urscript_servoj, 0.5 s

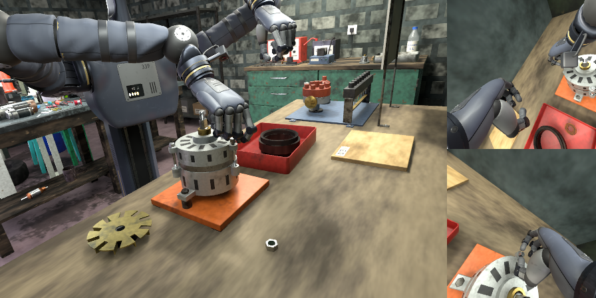R joints 108 23 -103 97 70 -67 72, 585 -17 143, 0 0 -100, 99 16 0, 5, tips 16 33 106, 20 62 108, 7 44 67, -10 40 60, -21 39 54. L joints 135 51 -112 112 94 -66 46, 515 182 273, 1 0 -100, -97 26 -1, 6, tips 18 -32 106, 18 -62 108, 7 -44 74, -10 -40 66, -21 -39 60. Torso joints 607. Camera 1002 -344 345, -75 55 -37, 62 78 -9
servoj([1.8797, 0.3947, -1.8060, 1.6994, 1.2224, -1.1739, 1.2604]) # right
rq_move(242) # right
set_thumb([0.016, 0.033, 0.106]) # right
set_index([0.020, 0.062, 0.108]) # right
set_middle([0.007, 0.044, 0.067]) # right
set_ring([-0.010, 0.040, 0.060]) # right
set_little([-0.021, 0.039, 0.054]) # right
servoj([2.3602, 0.8970, -1.9569, 1.9589, 1.6456, -1.1533, 0.8051]) # left
rq_move(239) # left
set_thumb([0.018, -0.032, 0.106]) # left
set_index([0.018, -0.062, 0.108]) # left
set_middle([0.007, -0.044, 0.074]) # left
set_ring([-0.010, -0.040, 0.066]) # left
set_little([-0.021, -0.039, 0.060]) # left
set_torso([0.607])

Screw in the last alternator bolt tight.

servoj([1.7173, 0.5086, -1.6299, 1.5306, 1.6931, -0.9352, 0.0127]) # right
set_thumb([0.017, 0.033, 0.107]) # right
set_index([0.018, 0.062, 0.108]) # right
set_middle([0.007, 0.044, 0.074]) # right
set_ring([-0.010, 0.040, 0.066]) # right
set_little([-0.022, 0.039, 0.058]) # right
servoj([2.3598, 0.8960, -1.9572, 1.9585, 1.6451, -1.1534, 0.8053]) # left
rq_move(240) # left
set_thumb([0.018, -0.032, 0.107]) # left
set_middle([0.007, -0.044, 0.073]) # left
